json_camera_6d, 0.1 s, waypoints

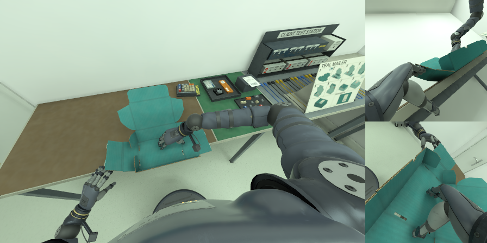R -56 128 661, -5 48 88, -97 18 -15, 96, tips 16 -13 122, 21 106 124, 4 105 125, -13 107 122, -28 104 103. L -327 258 571, 39 -41 82, -19 84 51, 96, tips 15 12 123, 20 -104 125, 4 -106 125, -13 -107 122, -28 -104 102. Base. Head -15 54. Camera 1426, 0 -59 -81
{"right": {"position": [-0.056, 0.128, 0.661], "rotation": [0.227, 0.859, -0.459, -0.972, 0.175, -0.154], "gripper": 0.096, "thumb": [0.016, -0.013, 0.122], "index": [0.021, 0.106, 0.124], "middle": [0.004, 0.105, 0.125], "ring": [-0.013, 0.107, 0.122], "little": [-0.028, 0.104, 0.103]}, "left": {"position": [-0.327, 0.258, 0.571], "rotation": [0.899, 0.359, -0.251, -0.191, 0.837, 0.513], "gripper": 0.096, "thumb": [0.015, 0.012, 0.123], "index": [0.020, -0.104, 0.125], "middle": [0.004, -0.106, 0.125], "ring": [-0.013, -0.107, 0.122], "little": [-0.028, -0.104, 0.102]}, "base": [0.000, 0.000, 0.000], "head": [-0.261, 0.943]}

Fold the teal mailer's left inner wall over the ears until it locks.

{"right": {"position": [-0.051, 0.136, 0.670], "rotation": [0.231, 0.844, -0.484, -0.973, 0.190, -0.134], "gripper": 0.087, "thumb": [0.017, -0.008, 0.123], "index": [0.021, 0.106, 0.124], "middle": [0.006, 0.091, 0.127], "ring": [-0.013, 0.106, 0.122], "little": [-0.028, 0.105, 0.102]}, "left": {"position": [-0.308, 0.222, 0.552], "rotation": [0.629, 0.636, -0.447, -0.525, 0.772, 0.360], "gripper": 0.096, "thumb": [0.015, 0.012, 0.123], "index": [0.021, -0.107, 0.124], "middle": [0.004, -0.106, 0.125], "ring": [-0.013, -0.107, 0.122], "little": [-0.028, -0.104, 0.102]}, "base": [0.000, 0.000, 0.000], "head": [-0.246, 0.941]}
